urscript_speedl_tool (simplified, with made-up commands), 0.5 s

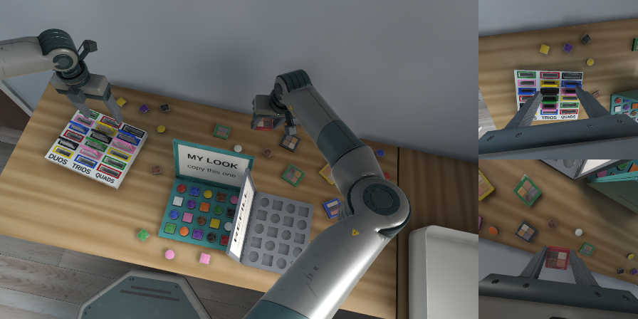R 143 871 470, -11 98 14, -99 -10 -6, 57. L -338 849 469, 7 100 -7, 98 -8 -19, 88. Camera 978, 7 93 37, 100 -7 0

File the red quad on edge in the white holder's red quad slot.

right: speedl(in_tool([0.024, 0.165, -0.153, -0.26, -0.47, -0.46]), a=5)
right: rq_move(163)
left: speedl(in_tool([-0.025, 0.136, -0.112, -0.22, -0.29, -0.63]), a=5)
left: rq_move(79)
